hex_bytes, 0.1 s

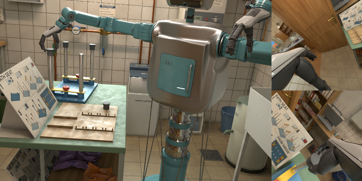R -463 312 1507, 0 100 0, -96 0 -28, 39, tips 15 20 124, 21 74 125, 4 74 125. L 360 136 884, 0 100 0, 81 1 58, 96, tips 15 12 123, 21 -106 124, 4 -106 125. Base. Camera 610, 2 33 94, 100 -8 0

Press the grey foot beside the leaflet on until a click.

800800800800800800AAF8008008008007EE8008007ED800800800800800800800000800800800800800800800800800800800800
